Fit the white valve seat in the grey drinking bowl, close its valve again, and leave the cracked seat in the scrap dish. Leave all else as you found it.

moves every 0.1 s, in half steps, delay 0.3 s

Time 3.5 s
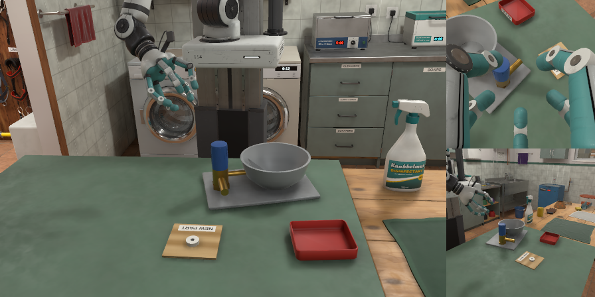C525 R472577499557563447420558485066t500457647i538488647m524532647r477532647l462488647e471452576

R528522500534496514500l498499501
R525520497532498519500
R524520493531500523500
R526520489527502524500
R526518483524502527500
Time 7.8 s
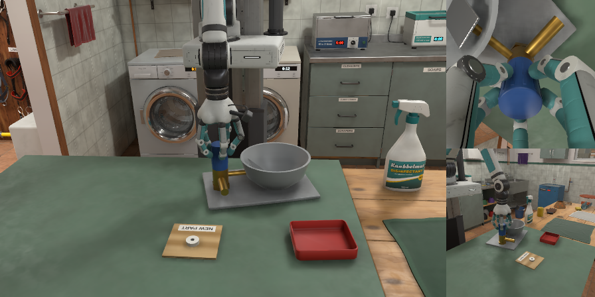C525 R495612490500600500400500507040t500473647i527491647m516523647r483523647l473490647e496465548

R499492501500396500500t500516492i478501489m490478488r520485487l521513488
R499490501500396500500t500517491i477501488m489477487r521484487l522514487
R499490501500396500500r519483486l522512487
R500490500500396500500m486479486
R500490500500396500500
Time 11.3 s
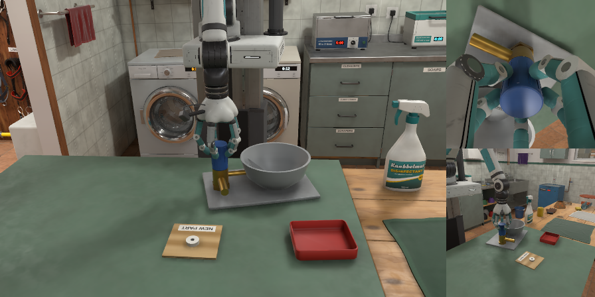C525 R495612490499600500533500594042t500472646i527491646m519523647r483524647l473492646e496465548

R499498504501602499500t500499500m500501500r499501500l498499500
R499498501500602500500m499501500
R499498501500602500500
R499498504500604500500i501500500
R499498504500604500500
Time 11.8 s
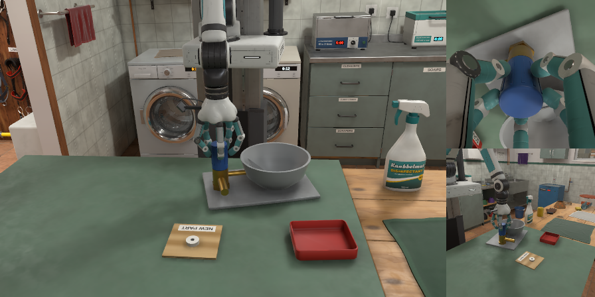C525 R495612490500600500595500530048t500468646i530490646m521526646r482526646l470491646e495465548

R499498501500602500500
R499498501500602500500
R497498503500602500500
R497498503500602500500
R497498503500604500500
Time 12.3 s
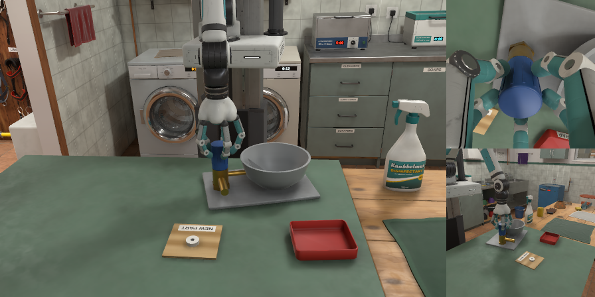C525 R495612490500600500578500438049t500468646i531490646m520527646r481526646l469490646e496465548

R500498503500604500500
R500498503499602499500
R497498503499602499500
R497498503500602500500
R497498503500602500500
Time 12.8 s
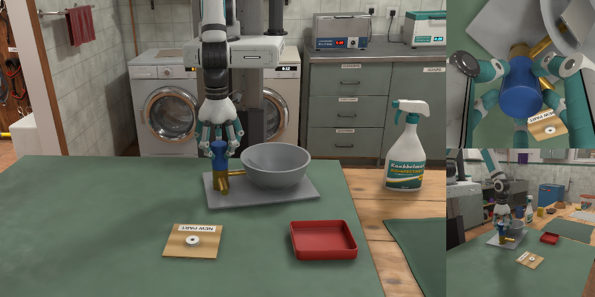C525 R495612490500600501502501400049t500468646i531490646m520527646r481526646l469490646e496465548

R500498503500602500500
R500498503500604500500
R497498503500604500500
R497498503500602500500
R497498503500602500500
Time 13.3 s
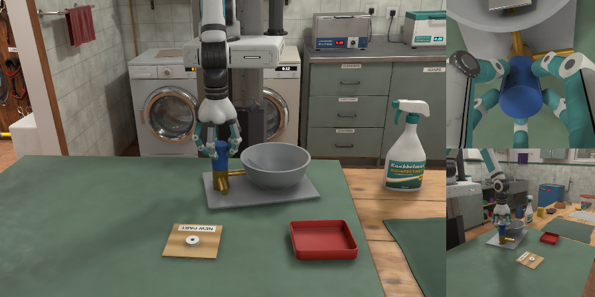C525 R495612490500600500413500450049t500468646i531490646m520527646r481526646l469490646e495465548

R499498501500600500500
R500498503500568500500
R500498503499526501500
hold
R497498503499500499500
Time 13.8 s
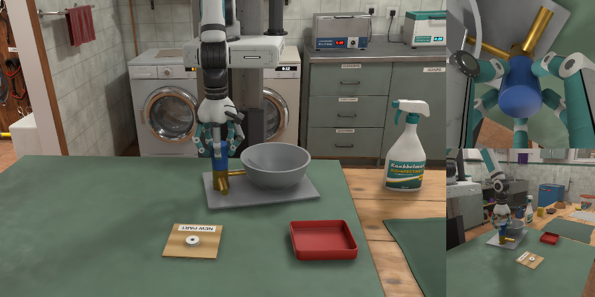C525 R495612490500600501406500535049t500468646i531490646m520527646r481526646l469490646e495465548

R497498503
hold
hold
R499498501500498500500t500503500i497501500m497497500r502497500l503501500
R499498501500496500500i496501500m497496500
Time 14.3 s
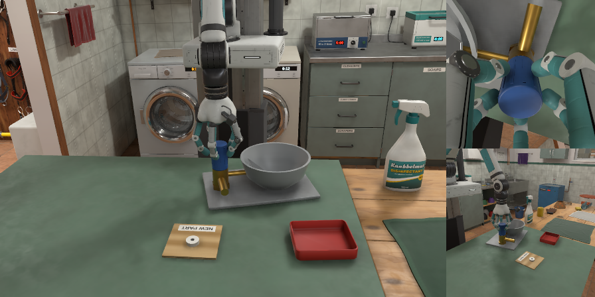C525 R495612490500600500416500554049t500468646i531490646m520527646r481526646l469490646e495465548

R499498504500494500500t500504500m497496500r502497500l504501500
R499498504500492500500t500504500i496501500m497496500r502497500l504501500
R499498501500488500500i499500500r502497500
R499498501500482500500t500501500i498500500m499498499r500499500l501501500
R499498504500452500500t500505497i492502496m495492495r505494496l508503496
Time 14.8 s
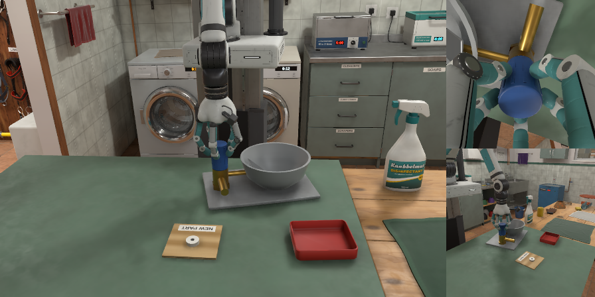C525 R495612490500600500414500551042t500471646i528491646m517523647r483524646l472491646e495465548

R499496504500418500500t500510495i485505493m491486492r509488493l515505492
R499496501500402500500t500512494i483505491m490484491r510486492l517506491
R499492501500398500500i484505492r509487493l516506492
R499492504500398500500t500511495r509488493
R499490504500398500500
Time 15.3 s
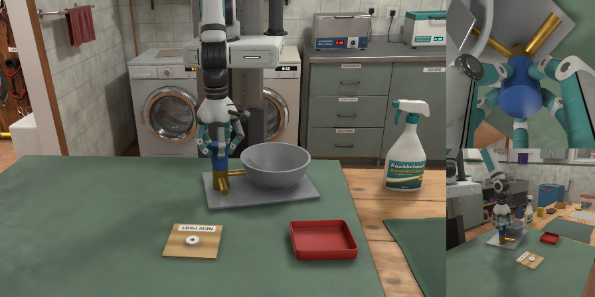C525 R495612490500600500401500516038t500472646i526491646m515522646r485521645l474491646e495465548

R499490504500398500500
R499490504500398500500
R499490504500396500500
R499490504500396500500
R499490504500398500500
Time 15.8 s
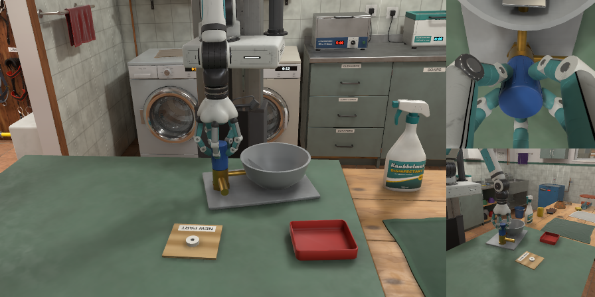C525 R495612490500600500438500422037t500473645i526492646m515522646r485521645l474492645e496465548

R499490504500398500500
R499490504500398500500
R499490504500398500500m491484491l516504492
R499490504500398500500
R497490503500396500500
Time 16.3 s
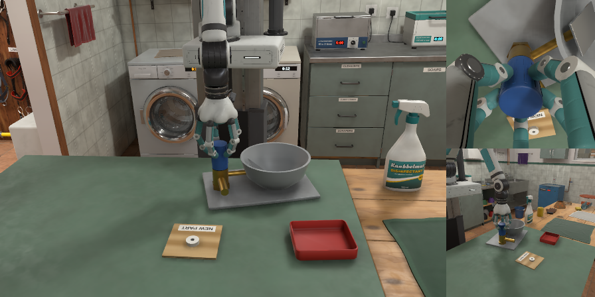C525 R495612490500600500521500402037t500473645i526492646m515522646r485522646l474492646e496465548

R497490503501396501500
R499490504501398501500
R499490504500398500500
R497490503500398500500
R497490503500398500500
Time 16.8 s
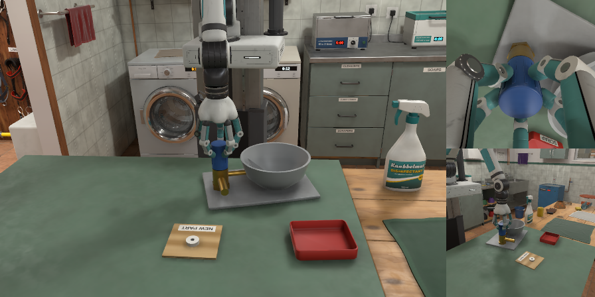C525 R495612490500600500596500472037t500473645i526492646m515522646r485521646l474492646e496465548

R497490503500398500500
R497490503500398500500
R497490503500396500500
R497490503500398500500
R497490503500424500500i485506493m492484492
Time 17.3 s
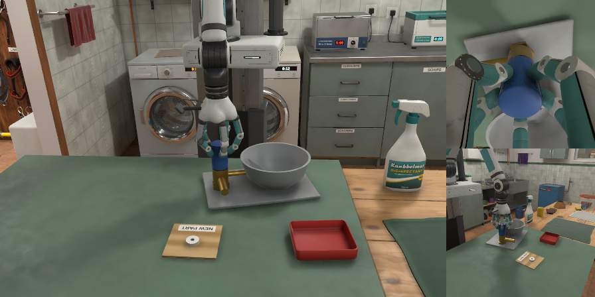C525 R495612490500600500578500563037t500473646i526492646m515522646r484521646l474491646e496465548

R497490503499466499500
hold
hold
Rm493485492l515505493
R497492503t500505498i493503497m497492497r504494497l508502497
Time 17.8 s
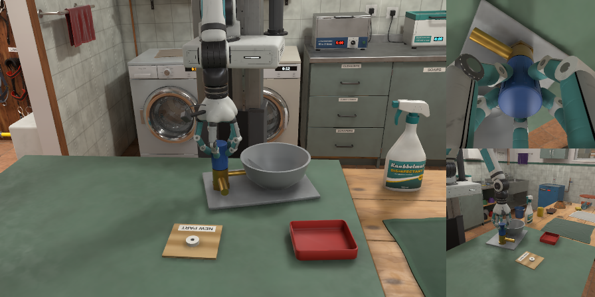C525 R495612490500600500525500597037t500473646i526492646m515522646r485521645l474491646e495465548

R497494503500504500500t500499500i499500500m499500500r500500501l501500500
R497494503500508500500i501500500m500501500r500501500l499500500
R499496501500510500500m500501500r500501500
R499500501500514500500t500500499i501500499m501501499r500501499l500500499
R499502501500524500500t500499499i501500499r499501499l499499499
R497500503500554500500t500498500i502500500m501502500
R497498503500586500500m501501500r498501499
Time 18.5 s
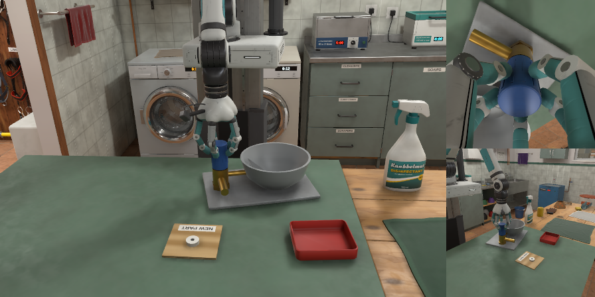C525 R495611490500600500529500596041t500471646i527491646m516523647r484523646l472491647e495464548

R499498501500600500500
R500498503500602500500r499500500
R500498503500602500500m502502500r499501501
R499498501500602500500i501500500l499500500
R497498503500604500500t500499501r499501501l498500501
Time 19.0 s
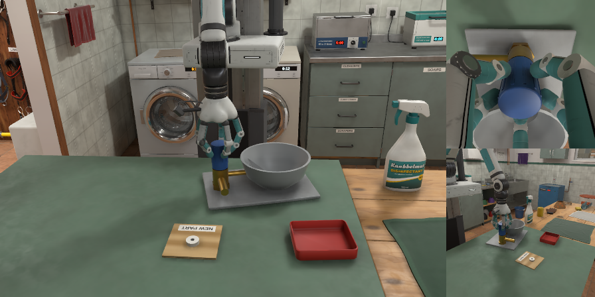C525 R494612490500600500571500570044t500469646i529491646m517524646r482524645l471490646e495465548

R497498503500604500500t500498501i502499501r500501501
R500498503500602500500
R500498503500602500500r500501500
R499498501500604500500
R497498503500604500500
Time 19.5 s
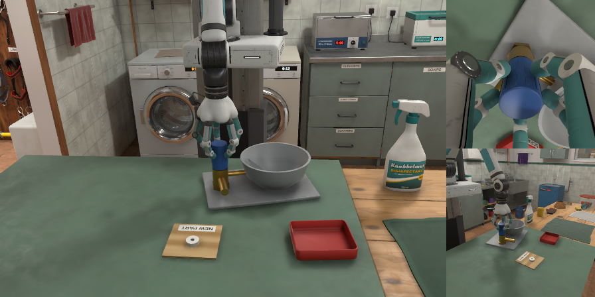C525 R494612490500600500596500471048t500468646i530490646m519526646r481526646l469490646e495465548

R497498503500602500500
R497498503500602500500
R499498501499602499500
R500498503499602499500
R500498503500604500500
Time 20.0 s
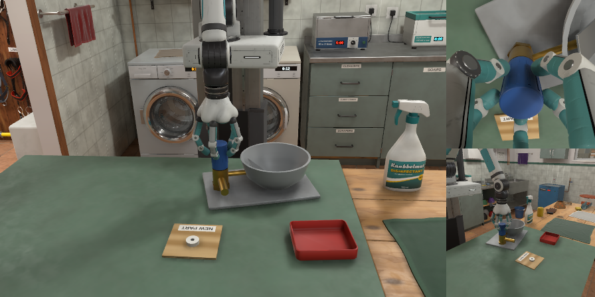C525 R495612490499600500529501404049t500467647i531490647m519526646r481527646l469490646e496465548

R499498501500604500500
R499498501500602500500
R497498503500602500500
R497498503500602500500
R499498504499604499500
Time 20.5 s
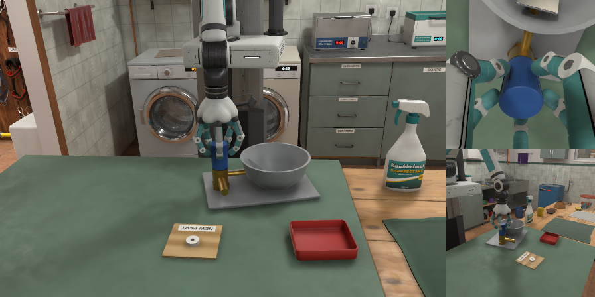C525 R495612490500600500437500422049t500467647i531490647m519526646r481527646l469490646e496465548

R500498503499604499500
R499498501500602500500
R499498501500600500500
R497498503500568500500
R499498504500526500500
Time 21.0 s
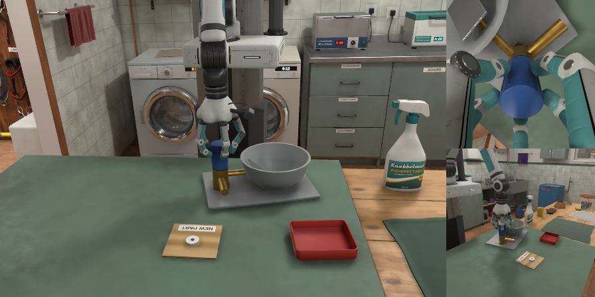C525 R495612490500600500400500509049t500467647i531490647m519526646r481527646l469490646e495465548

hold
hold
R499498501500498500500t500501500i498501500l501500500
R499498501500496500500t500505500i495502500m498497500r502497500l504501500
R497498503500492500500i495502500r503496500
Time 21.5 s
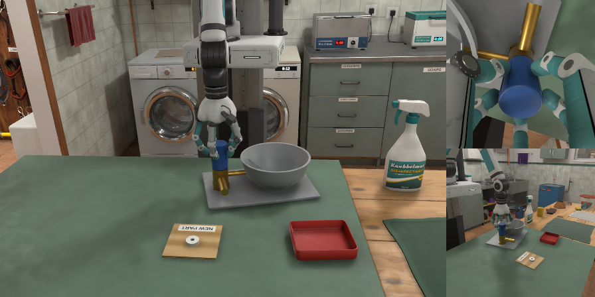C525 R495612490500600500417500555049t500467647i531490647m519526646r481527646l469490646e495465548

R497498503500490500500t500505500i494502499m498497500l505502500
R497498503500488500500t500501500m498497500r503496500l505502500
R499498504500478500500i499500499m498497500l501500500
R499496504500446500500t500505498i494501498m498497499r503496498l504502498
R499496501500414500500t500510496i487503495m494492496r506491495l511504495
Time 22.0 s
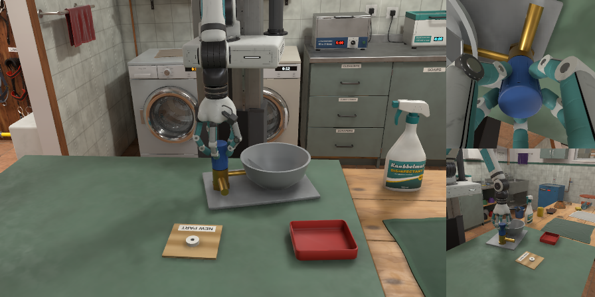C525 R495612490500600500414500551042t500471647i527491647m517524646r483524646l473491647e495465548

R499496501499400499500t500515493i480505490m490487491r510487491l517507491
R500494503499398499500i480505490m490486491r511486491l517506491
R497492503500398500500m491486492r511487492
R497490503500396500500
R500490503500396500500l516506492
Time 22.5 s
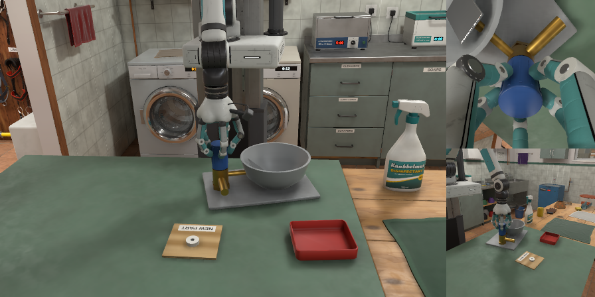C525 R495612490500600500400500495038t500473646i526493647m515522646r484522646l475491646e495465548

R500490503500396500500i480504490
R499490504500396500500
R499490504500398500500
R499490504500398500500
R499490504500396500500
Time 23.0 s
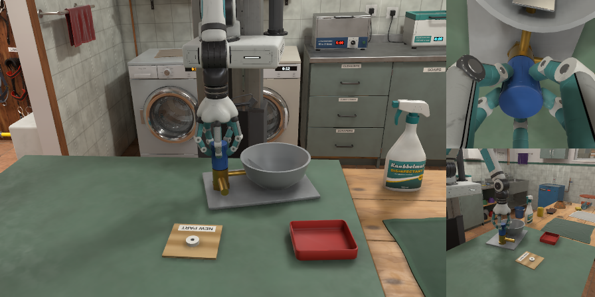C525 R495612490500600501449500414038t500473646i526493647m516522646r484522646l475492646e496465548

R499490504500396500500
R499490504500398500500i480503490l516505492
R499490504500398500500
R499490504500396500500
R499490504500396500500
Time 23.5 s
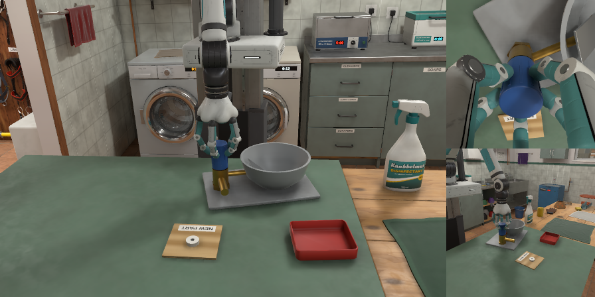C525 R495611490500600500533500406038t500473646i526493647m516522646r484522646l475492646e496464548

R499490504500398500500
R499490504500398500500i480502490r512487491
R497490503500396500500
R497490503500396500500
R499490504500398500500
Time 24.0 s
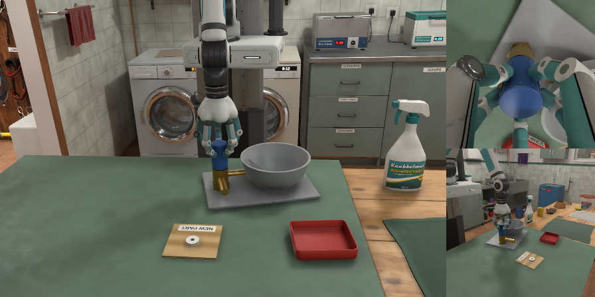C525 R495611490500600500599500484038t500473646i526493646m515522646r484522646l475492646e496464549

R497490503500398500500
R497490503500396500500
R497490503499398501500
R497490503499432501500
R497490503500474500500
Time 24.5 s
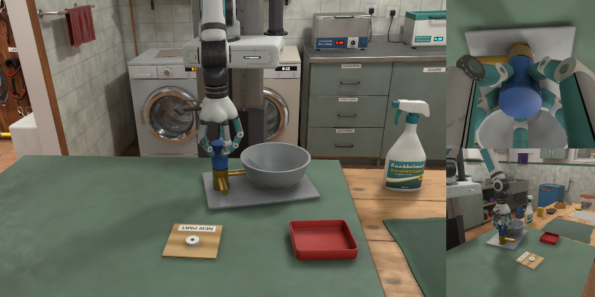C525 R495611490500600500575500566038t500473646i526492647m515522646r484522646l475492646e495464549

hold
hold
R497492503t500511495i483502492m493488493r510489493l514505493
R497494503500504500500t500505498i493501497m497495497r504495497l506502497
R497494503500508500500t500499500i501500500m500501500r500501500l499500500
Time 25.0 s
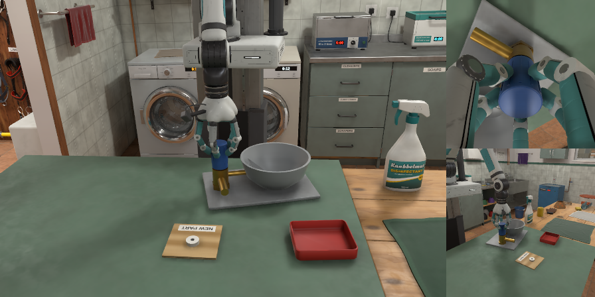C525 R495611490500600500525500597038t500473646i526492647m516522646r484522646l475492646e495464549

R497496503500512500500
R497498503500516500500m500501500r500501500
R497500503500524500500t500500499i501500500m500501500l500499500
R497500503500554500500t500498500i502499500m501502500r499501500l499499500
R499498501500586500500t500496500i503499500m502503500r498502500l497498500
R499498501500600500500t500497500l498498499
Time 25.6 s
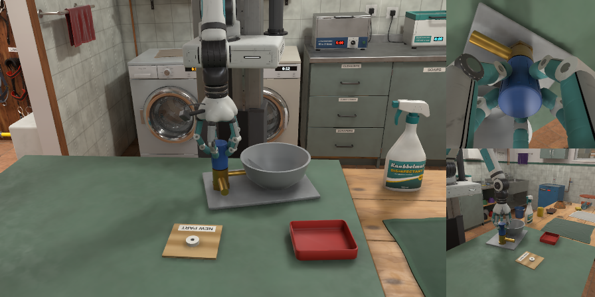C525 R495611490500600500532500595042t500471647i527492647m517523646r483524646l473492647e495464548

R500498503500602500500i503499500m501501500l498499499
R499498504500602500500i502499500r499501500l499500500
R499498504500604500500m501501501
R499498501500604500500
R499498501500602500500m501501500l499500500
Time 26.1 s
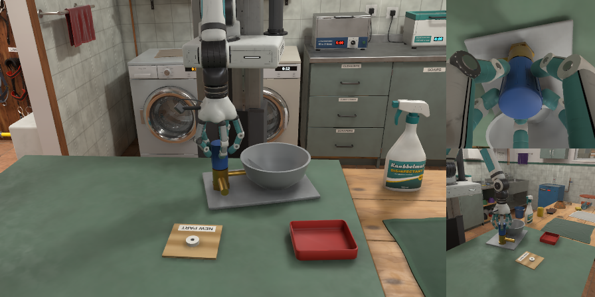C525 R495611490500600500588500547048t500467646i530491647m518526646r482526646l470490646e495465548

R499498501500602500500
R499498501500604500500
R499498501500604500500
R499498504500602500500
R499498504500602500500
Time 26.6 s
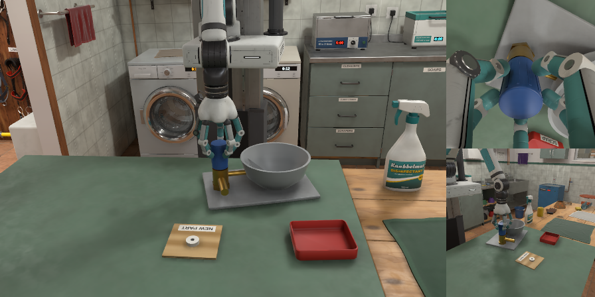C525 R495611490500600500592500462049t500467646i532490647m519527647r481526646l469490646e496465548

R499498501500602500500
R499498501500602500500
R497498503500604500500
R497498503497604500500
R499498501497602500500
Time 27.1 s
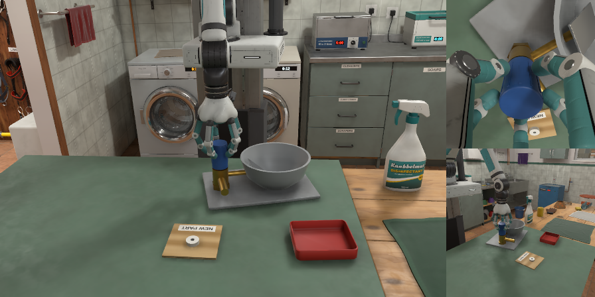C525 R495611490500600501520501402049t500467646i532490647m519527646r481526646l468490646e496465548

R500498503500602500500
R500498503501602499500
R497498503500602500500
R497498503500604500500
R500498503500604500500
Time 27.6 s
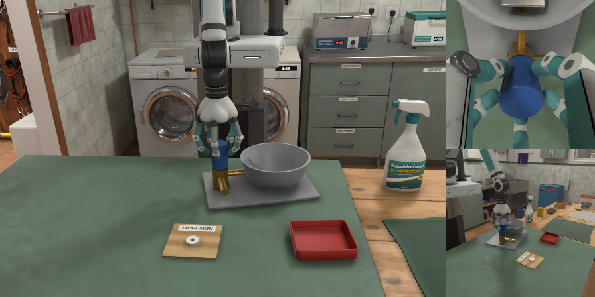C525 R495611490500600500430500428049t500467646i532490647m519527646r481526646l468490646e496465548

R499498501500602500500
R497498503500600500500
R497498503500568500500
R500498503499526501500
R500498503
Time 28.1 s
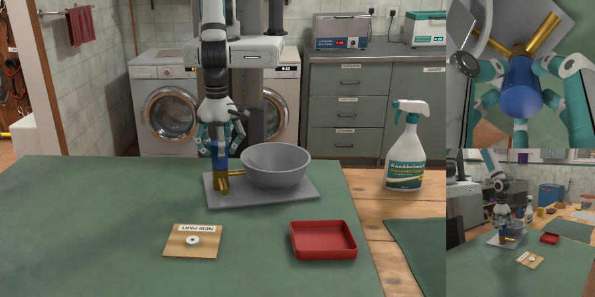C525 R495611490500600501404500527049t500467646i532490647m519527646r481526646l468490646e495465548

R499498501499500499500
R497498503
R497498503
Ri498500500r500499500
R499498501500498500500t500504500i495501500m498497500r502496500l504501500
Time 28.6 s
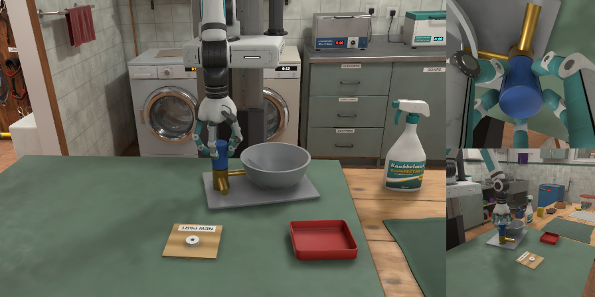C525 R495611490500600500417500555049t500467646i532490647m519527646r481526646l468490646e495465548

R500498503500496500500i495502500r503496500
R500498503500494500500t500504500i495502499m498497500r503496500l504501500
R497498503500492500500t500504500i496501499m497497500r503497500l504501500
R497498503500488500500t500504500i499500499m497497500r501500500l504501500
R497498503500482500500t500501500i499500500m499498500r501499500l500501500
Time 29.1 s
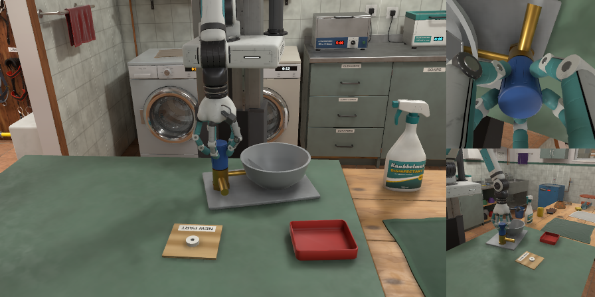C525 R495611490500600500416500554044t500470646i528491647m518525646r483524647l471491646e495465548

R497498503500454500500t500505498i492502497m497495497r505494497l506503497
R497496503500418500500t500510495i485505494m493489494r509488493l513505494
R500494503500400500500t500514493i481506490m490485491r512484490l518506491
R500494503500398500500i482506491m491486492r511485491
R497492503500398500500t500512494
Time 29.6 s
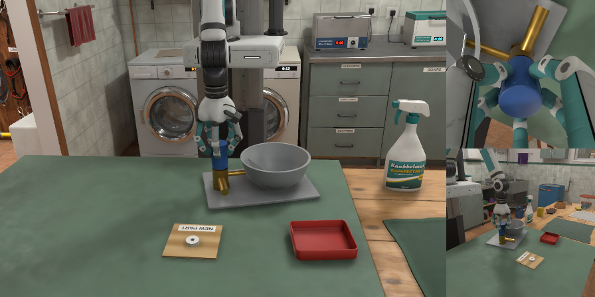C525 R495611490500600500406500535040t500472647i527491647m516523646r484522647l473491647e495465548

R497490503500398500500l516504492
R499490504499396499500
R499490504499396499500
R497490503500398500500
R500490503500398500500
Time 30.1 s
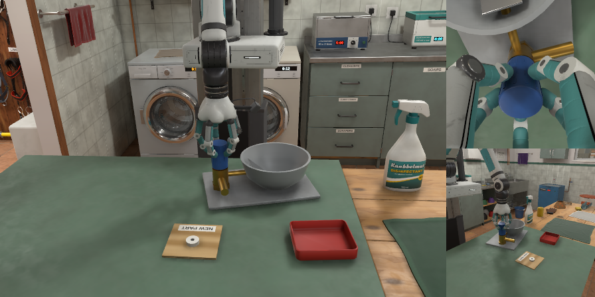C525 R495611490500600501417500444038t500473646i526492646m516522646r485521646l474492646e495465548

R499490504500398500500
R497490503500396500500
R499490504500396500500
R499490504500398500500
R499490504500398500500
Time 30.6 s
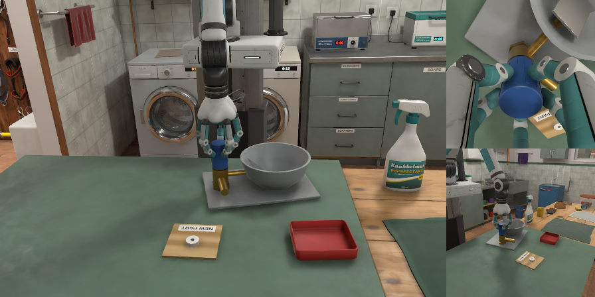C525 R495611490500600500500500400038t500473646i526492646m515523646r485521646l474492646e495464549

R499490504500396500500
R497490503500396500500
R497490503500398500500
R497490503500398500500
R497490503500398500500
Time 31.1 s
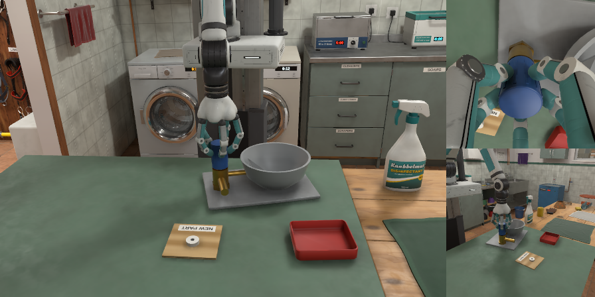C525 R495611490500600500583500444038t500473646i526492646m515523646r484521646l474492646e496464549

R497490503500398500500
R497490503500396500500m493485493l517503492
R497490503500396500500
R497490503500398500500
R497490503500398500500
